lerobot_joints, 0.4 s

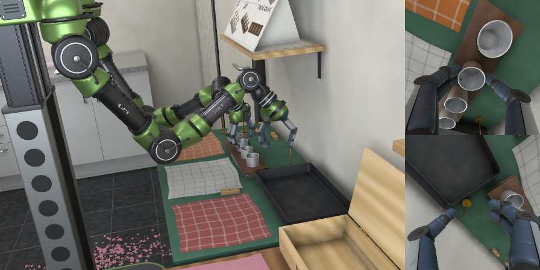R joints -11 27 95 -26 -85 -144, 669 -154 124, 9 0 -100, -86 50 -7, 59, tips 0 -38 145, 12 37 147, -12 37 147. L joints -24 19 97 -28 -86 -139, 592 50 61, 0 0 -100, 93 38 0, 38, tips 0 28 145, 12 -27 146, -12 -28 147. Torso joints 568. Base. Camera 260 -1405 695, 12 92 -37, 98 -16 -10
{"right_j1.pos": -11.4, "right_j2.pos": 27.2, "right_j3.pos": 94.7, "right_j4.pos": -25.9, "right_j5.pos": -85.0, "right_j6.pos": -144.2, "right_grip.pos": 47, "right_thumb_x.pos": 0.0, "right_thumb_y.pos": -38.5, "right_thumb_z.pos": 145.3, "right_index_x.pos": 11.5, "right_index_y.pos": 37.5, "right_index_z.pos": 146.8, "right_middle_x.pos": -11.5, "right_middle_y.pos": 37.3, "right_middle_z.pos": 146.6, "left_j1.pos": -24.1, "left_j2.pos": 19.4, "left_j3.pos": 96.6, "left_j4.pos": -27.9, "left_j5.pos": -86.1, "left_j6.pos": -139.3, "left_grip.pos": 30, "left_thumb_x.pos": 0.0, "left_thumb_y.pos": 27.7, "left_thumb_z.pos": 145.2, "left_index_x.pos": 11.5, "left_index_y.pos": -27.3, "left_index_z.pos": 146.3, "left_middle_x.pos": -11.5, "left_middle_y.pos": -27.5, "left_middle_z.pos": 146.6, "t1.pos": 568.5, "forward.pos": 0.0, "left.pos": 0.0, "turn_left.pos": 0.0}

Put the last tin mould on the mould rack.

{"right_j1.pos": -11.4, "right_j2.pos": 27.2, "right_j3.pos": 94.7, "right_j4.pos": -25.9, "right_j5.pos": -85.0, "right_j6.pos": -144.2, "right_grip.pos": 47, "right_thumb_x.pos": 0.0, "right_thumb_y.pos": -39.1, "right_thumb_z.pos": 145.3, "right_index_x.pos": 11.5, "right_index_y.pos": 37.8, "right_index_z.pos": 146.9, "right_middle_x.pos": -11.5, "right_middle_y.pos": 37.6, "right_middle_z.pos": 146.6, "left_j1.pos": -24.0, "left_j2.pos": 19.4, "left_j3.pos": 96.6, "left_j4.pos": -27.9, "left_j5.pos": -86.0, "left_j6.pos": -139.3, "left_grip.pos": 37, "left_thumb_x.pos": 0.0, "left_thumb_y.pos": 32.7, "left_thumb_z.pos": 145.6, "left_index_x.pos": 11.5, "left_index_y.pos": -32.3, "left_index_z.pos": 146.6, "left_middle_x.pos": -11.5, "left_middle_y.pos": -32.1, "left_middle_z.pos": 146.9, "t1.pos": 568.5, "forward.pos": -0.1, "left.pos": -0.1, "turn_left.pos": 0.0}
